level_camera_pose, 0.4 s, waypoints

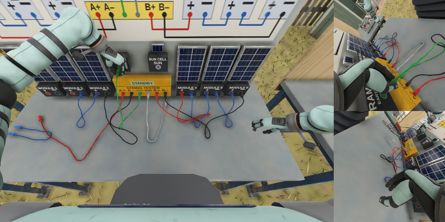R 410 543 276, 6 99 13, -91 0 42, 26, tips 12 20 104, 18 58 105, 3 58 105. L -206 381 462, -20 97 13, -98 -20 1, 8, tips 13 -27 104, 17 -48 106, 3 -48 105. Base. Head 0 54. Camera 632, 0 82 57, 100 0 0
R602636319506599513409500542026t500500500i500500500m500500500 L449595365480597513402480501008t500500500i500500500m500500500 B500500500 E500500

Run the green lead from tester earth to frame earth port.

L449595365480597511402480502000t501481493i500514494m500505498
